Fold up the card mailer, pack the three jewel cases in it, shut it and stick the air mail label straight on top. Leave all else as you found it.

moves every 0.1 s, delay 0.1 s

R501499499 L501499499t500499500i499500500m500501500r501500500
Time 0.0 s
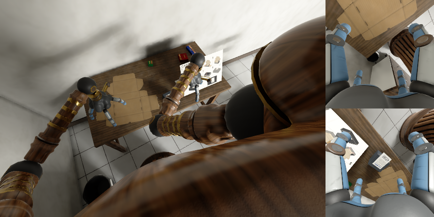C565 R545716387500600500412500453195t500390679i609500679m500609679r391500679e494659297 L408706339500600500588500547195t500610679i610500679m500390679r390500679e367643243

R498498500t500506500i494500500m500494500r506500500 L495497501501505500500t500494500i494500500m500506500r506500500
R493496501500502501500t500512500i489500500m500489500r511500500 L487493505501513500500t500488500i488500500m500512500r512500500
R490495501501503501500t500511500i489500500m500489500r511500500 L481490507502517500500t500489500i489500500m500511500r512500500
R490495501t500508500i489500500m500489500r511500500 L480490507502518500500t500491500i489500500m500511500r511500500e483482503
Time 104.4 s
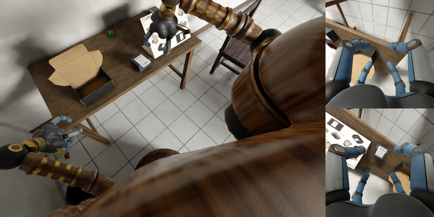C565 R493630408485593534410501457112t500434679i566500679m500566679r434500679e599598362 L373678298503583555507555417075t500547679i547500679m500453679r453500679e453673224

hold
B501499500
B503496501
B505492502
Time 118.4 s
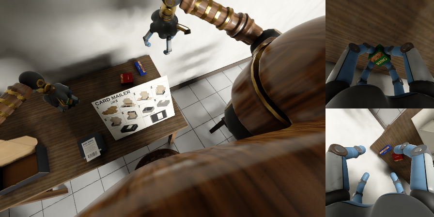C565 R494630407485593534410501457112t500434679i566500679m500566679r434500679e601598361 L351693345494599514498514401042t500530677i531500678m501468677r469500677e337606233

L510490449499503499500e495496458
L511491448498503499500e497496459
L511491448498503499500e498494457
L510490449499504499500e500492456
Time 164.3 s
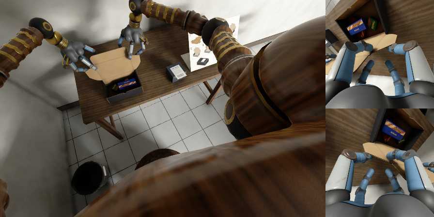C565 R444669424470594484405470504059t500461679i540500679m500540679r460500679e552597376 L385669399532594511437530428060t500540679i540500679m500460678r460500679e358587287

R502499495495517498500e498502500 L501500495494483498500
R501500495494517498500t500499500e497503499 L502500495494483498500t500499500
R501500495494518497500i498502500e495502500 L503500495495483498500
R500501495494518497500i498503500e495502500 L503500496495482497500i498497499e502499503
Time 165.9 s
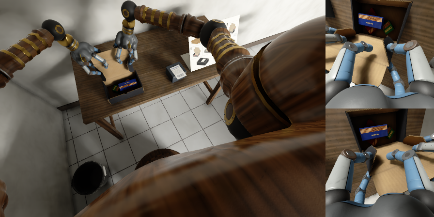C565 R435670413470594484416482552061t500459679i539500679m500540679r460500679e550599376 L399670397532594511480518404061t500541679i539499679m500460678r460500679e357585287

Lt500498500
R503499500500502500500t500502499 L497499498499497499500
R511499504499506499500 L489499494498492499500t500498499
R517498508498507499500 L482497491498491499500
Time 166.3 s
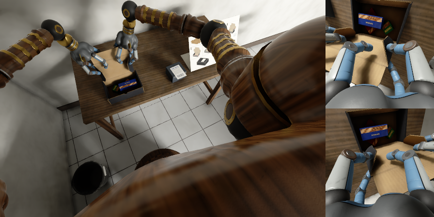C565 R437670414470594484417482554060t500460679i540500679m500540679r460500679e551599376 L398670397532594511483517403060t500540679i540500679m500460678r460500679e357586287

R519495511498504499500 L480492492
R518489512499500500500e504492502 L479485494500500500500t500499500e495493497
R517480513501496501500t500501500 L479475495501504500500e495486497
R517470512502494501500t500500501 L480465494502505501500t500500501e494484498
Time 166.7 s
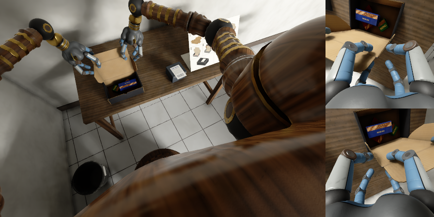C565 R445666419469594484420484557059t500461678i540500679m500540679r460500679e556598376 L388665394532594512488516402059t500539678i540500679m500460678r460500679e353584283

R517460509t500499501 L481457492t500501500e493481497
R515453507501499499500t500504500i495500500m500496500r505500500 L484460487502501501500t500501500e489481490
R509453507502498497500t500504500 L490473479505501502500
R495460505504496494500t500501500i499500500m500499500r501500500 L499494471508503504500
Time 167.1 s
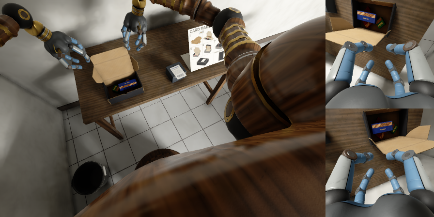C565 R451649424470594485417482553055t500463679i538500679m500538679r462500679e561589377 L381649390531594514484520403060t500540679i540500679m500460678r460500679e347575277

R475475500507494490500t500505499i494500498m500493498r507500498 L507517466511504505500
R460488497508493487500t500501500i499500500m500499500r502500500 L513532464513504506500e481520457
R453493495509492486500t500503499i496500499m500496499r505500499e430472504 L515536464514504506500e484521456
R452493493508493487500t500498501i501500501m500501501r499500501e428475498 L516535463514504506500e488522458
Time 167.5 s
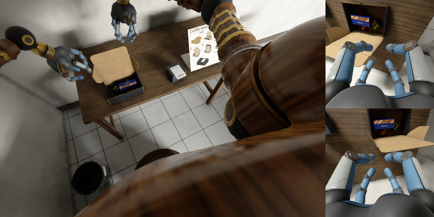C565 R440639425486599492410491543048t500467678i534500678m500534678r466500678e547576382 L384657376523593530476535410060t500540679i540500679m500460678r460500679e337578259

R451494490507495490500e430482492 L518535462513504507500
R451496486505496494500e435491488 L519535463513504508500
R452498483e440497486 L519535464513504508500
R455503483501500499500r499500500e446499483 L517536470511503507500
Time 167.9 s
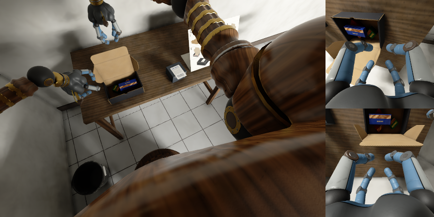C565 R419637421500600499406500535050t500465679i534500679m500535679r466500679e519568379 L392673361515587547465550420060t500540679i540500679m500460678r460500679e333589239

R459508484 L515538480509502505500
R470517486 L512539491505501503500
R488528491501500501500 L509538501502501502500
R501527496 L507535505
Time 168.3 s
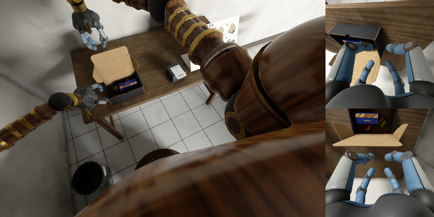C565 R403643415501600499407501536050t500465679i534500679m500535679r465500679e500569373 L398690355511582557460556428060t500540679i540500679m500460678r460500679e337607228

R504514498 L505528505
L503520502
L501513500
R501498498 L500510499
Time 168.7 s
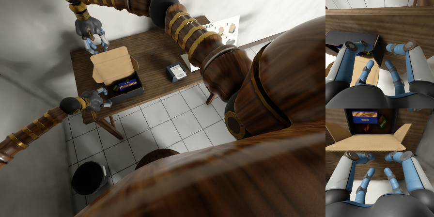C565 R403649414500600500407500536050t500465679i534500679m500535679r465500679e500573372 L399702356511582557459556428060t500540679i540500679m500460678r460500679e341615228

L500510499
L502508499
L502505499
L501504500
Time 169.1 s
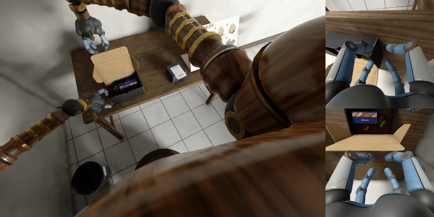C565 R403648414500600500407500536050t500465679i534500679m500535679r465500679e500573373 L398705356511581558459557429063t500540679i540500679m499458678r460500679e342618228

Lm501503500
Lm502504500
hold
Lm502505500
R503498500 Lm501506500
hold
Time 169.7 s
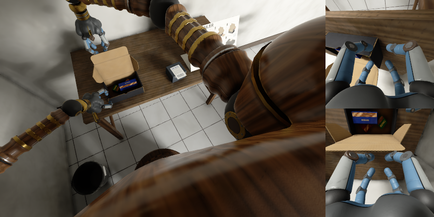C565 R403648414500600500407500536050t500465679i534500679m500535679r465500679e500574373 L398705357512581558459557429063t500540679i540500679m499457679r460500679e342618228

Lm502507500
R502500500 Lm502507500
Lm502507500
R502500498 Lm502507499
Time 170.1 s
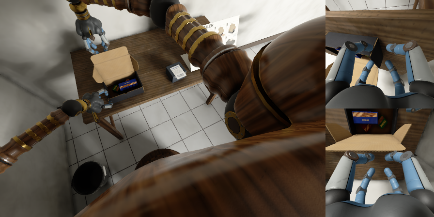C565 R403648415500600500407500536050t500465679i534500679m500535679r465500679e500574373 L398705357512580558459557429062t500540679i540500679m499458680r460500679e342618228

R507501487 Lm502508499
R514503474e522504508
R517504468i501500500e523503509 Lm502508498
R516504467e521506506 Lm502508498
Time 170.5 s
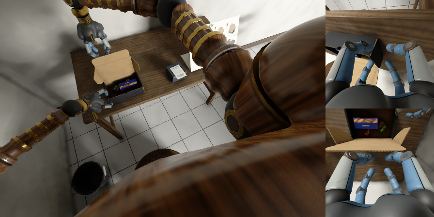C565 R407650407500600501407500536050t500465679i534501679m500535679r465500679e506575375 L398705357512580559459558429061t500540679i540500679m500459680r460500679e342618228

R515505468500500500500i501499500e519507505
R515506469501500501500e519506505 Lm502508498
R514507472504500502500 Lm503508498
R512508475506500503500i502498501
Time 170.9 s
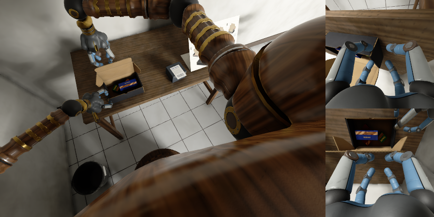C565 R413653392498600505407496536050t500465679i534501678m500535679r465500679e519577379 L398705357512580558459558429061t500540679i540500679m500459680r460500679e342618228

R511513478508499503500 Lm502509497
R510518482510499504500 Lm503509497
R507522488512500505500i503497501
R503524494513500506500e508509500
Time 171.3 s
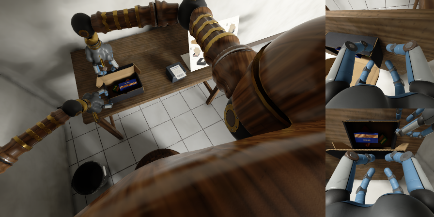C565 R416658385492598518407486534047t500468678i534501679m500535679r465500679e525580380 L398705357512580558459557429061t500540679i540500679m499459679r460500679e342618228

R500522501512500506500t500496501
R498519508509500504500
R496515512t500497501i504500501
R495513515500500500500i504501502
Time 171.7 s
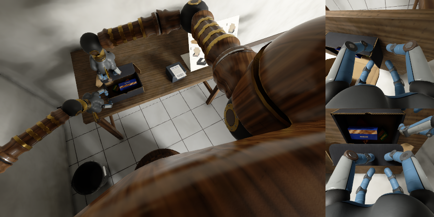C565 R415665387486594532408475531050t500465678i534498678m500535679r465500679e527583380 L398705357511580558459557429061t500540679i540500679m499459679r460500679e342618229

R496512515497500499500 Lm504510497
R497511513496500498500t500501500i504501503
R497510512495500498500i503502502
R496509510495500498500
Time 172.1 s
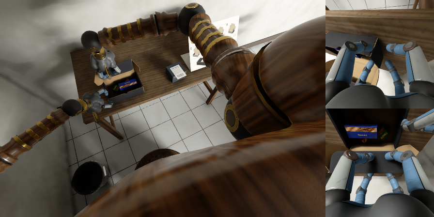C565 R413670392488595527408479532051t500464679i537498680m500535679r465500679e525585379 L398705357511580558459557429061t500540679i540500679m500460679r460500679e342618228

R498505507i500503500
hold
Rt500501500i499503500
R501500501i498503500 Lm504510497
Ri498503499
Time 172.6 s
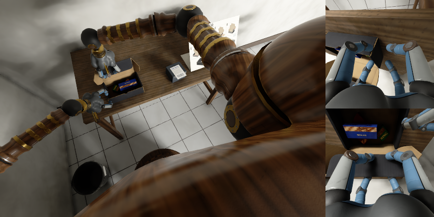C565 R413672393489597524408481533050t500465679i538499680m500535679r465500679e524587378 L398705357511580558459557429061t500540679i540500679m500459679r460500679e342618228

R502494497502500500500i497502499m501499500e499494501
R504487493503500501500e501492502
R505480491503501501500i496502499r502499499e505489503
R505477492503501501500i496503498
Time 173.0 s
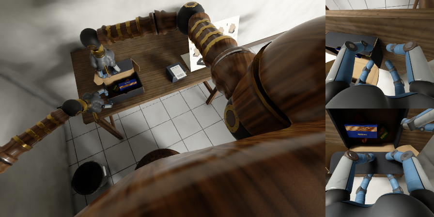C565 R414668391488596526408480533051t500466679i537500680m499536679r464501679e525585379 L398705357512580558459557429061t500540679i540500679m500460679r460500679e342618228

R503471495502500501500
R503466499500499500500t500498500i499502499m501499499r500499499 L501503498m504511497
R512472508498494499500t500493500i506499500m500505500r494500500e512485504 L500493498
R522481518497489499500t500494500i506498501e526487505 L497482498
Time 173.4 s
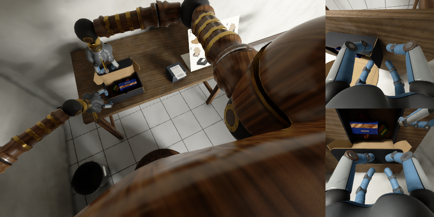C565 R415655390487595528407478531051t500465679i534502678m501535679r465500678e527578381 L398704357511581558459557429060t500540679i540500679m501460679r460500679e342618228

R529489524496485500500m499505500e535494504 L483473497m500504499
R532494527496483500500e536497503 L467471495t500501500i501500500m497493502r499500500
R532497527496483500500i501499500e536499501 L460470498498502501500m497491502
R532497526496483501500 L461471504497506502500m498492502
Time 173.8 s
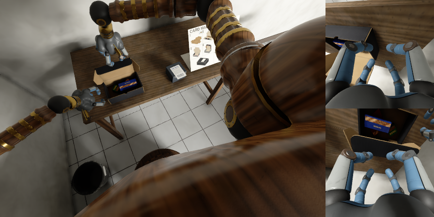C565 R427651401482597519402480509061t500459679i540500679m500540679r460500679e542573382 L388693355511582557459555428055t500540679i540500679m502466677r460500679e337608225

R532497527497483501500 L470476516495510504500
R532498527497483501500i501500500 L483482526493514506500m499498501
R532498528497483502500e524503497 L490483531493516506500
R532498528498482503500e524504496 L491483531493516506500
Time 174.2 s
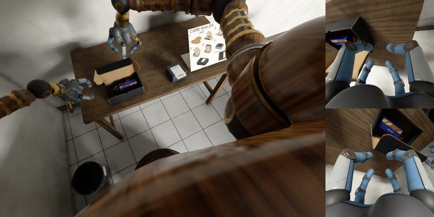C565 R441650413477597508404478484061t500459679i541500679m500540679r460500679e557575382 L376684363514587548443546432061t500541679i541500679m500460679r459500679e331584237

R533501527499483503500e522509495 L491484530493516506500
R533507526498484503500e516513495 L492484529493516505500
R529521523499489502500e510518495 L492484529494516504500
R524535519500494501500e505522495 L492486529494517503500
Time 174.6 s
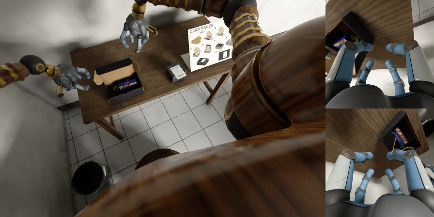C565 R454653425471596499412473461062t500459679i541500679m500540679r460500679e568578379 L372677376517592534424534445061t500541679i541500679m500460679r459500679e335572256

R520543515e500526495 L491486529494517502500
R517543512e498524495 L492486528494516502500
R510527506e497515497 L496491517497510502500
R504508500e497505499
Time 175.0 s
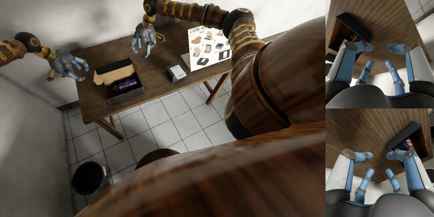C566 R463671431471596497414472458062t500459679i541500679m500540679r460500679e571588376 L368672388522595521412528462061t500541679i541500679m500460679r459500679e343572272

L499499497500500501500
hold
hold
hold
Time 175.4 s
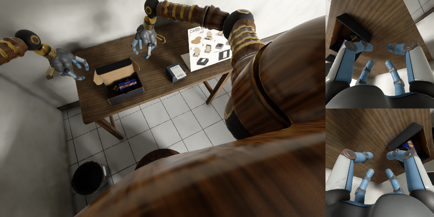C565 R463671431471596498413473458062t500459679i541500679m500541679r460500679e571589376 L368671389521596520411527463061t500541679i541500679m500460679r459500679e345572275

R500500500
R500500500
R499499499 L500499499
L500499499
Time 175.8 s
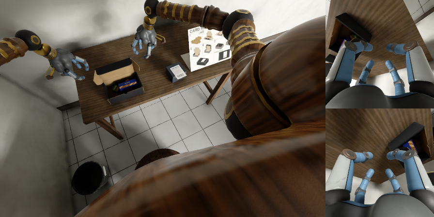C565 R463672431471596498413473458062t500459679i541500679m500541679r460500679e571589376 L368672389521596520411527463061t500541679i541500679m500460679r459500679e345572274

R499499498
hold
hold
R488499490 L515499502501500500500
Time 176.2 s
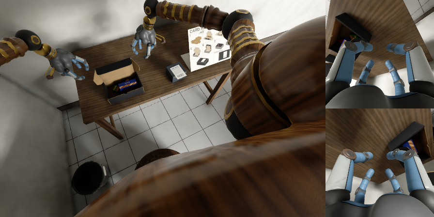C565 R463672431471596498413473458062t500459679i541500679m500541679r460500679e570589376 L368672389521596520411527463061t500541679i541500679m500460679r459500679e345572274

R476500480501500501500 L530499504
R473500476502500501500e486502503 L535500504502501501500e509499511
R477500477503500501500e489500502 L532500502504501502500e505496509
R483500478506500502500e497503500 L528500498506500502500e501496502
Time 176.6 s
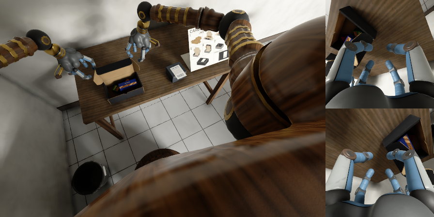C565 R453672424470595500414473458062t500459679i541500679m500540679r460500679e568590376 L380672391520595523411527464062t500541679i541500679m500460679r459500679e346572277

R488501477508500504500e506506497 L523500493508500503500
R493501477509500505500 L520500489510500504500
R496502477511500505500 L519502487511500505500
R501504479513500506500 L514504485513500506500
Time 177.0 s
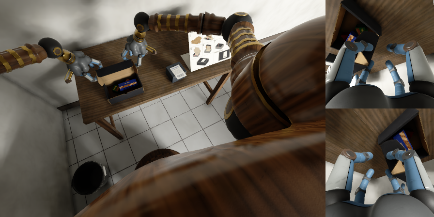C565 R448673415465593512415474454062t500459679i540499679m500540679r460500679e571591375 L390673389514593535409526468062t500541679i540501679m500460679r459500679e344567274

R505505481514500507500 L510506483514500506500e492497487
R507506482514500507500i501503500e512513491 L509507482514500505500e491506484
R507506483513500507500e521522484 L509507483514500505500i502497501e489528477
R507507484514500507500i502504500m501500500 L507508483514500506500e489546470
